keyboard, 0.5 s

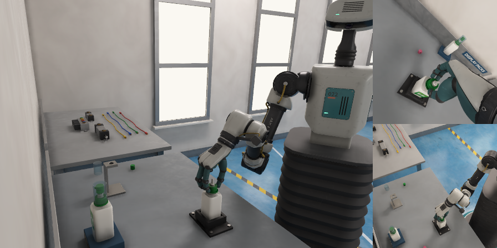R 93 419 749, 0 100 0, -86 0 -51, 30, tips 15 23 124, 24 69 126, 5 68 125, -10 43 56, -22 42 51. Base. Camera 1375, 1 28 96, 100 -2 0

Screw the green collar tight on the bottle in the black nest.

> r1 w2 q37 z7 index -1 1 0 middle 1 1 0 ring 0 -2 8 little 0 -3 8
